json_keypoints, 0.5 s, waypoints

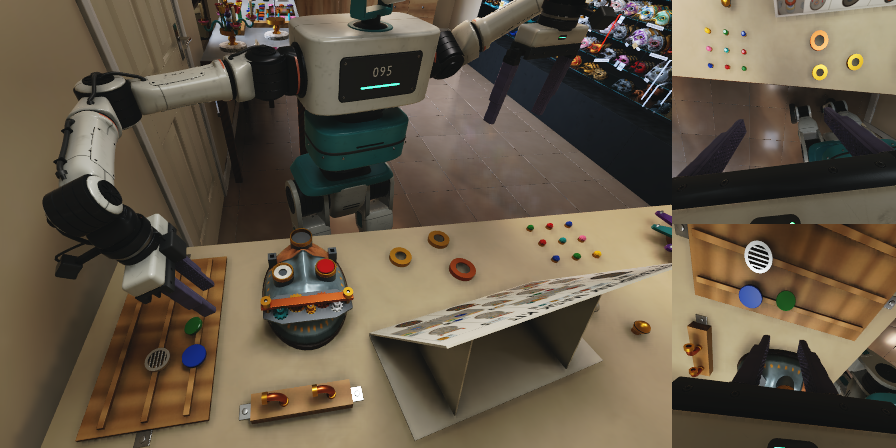R 412 -467 97, 1 32 -95, -100 7 1, 46. L 330 241 314, 0 0 -100, 0 -100 0, 128. Base. Camera 791 -383 610, -65 29 -70, 38 93 4
{"right": {"points": [410.5, -505.6, 210.5, 445.0, -469.5, 96.5, 379.4, -465.1, 97.0]}, "left": {"points": [330.1, 240.8, 433.5, 330.2, 166.5, 313.7, 330.0, 314.5, 313.4]}, "base": [0.0, 0.0, 0.000]}

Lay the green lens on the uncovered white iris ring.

{"right": {"points": [402.7, -564.2, 157.8, 443.9, -528.2, 46.1, 379.9, -513.5, 46.5]}, "left": {"points": [330.0, 240.6, 433.5, 330.1, 166.5, 313.6, 329.9, 314.5, 313.5]}, "base": [-0.1, -0.1, 0.000]}
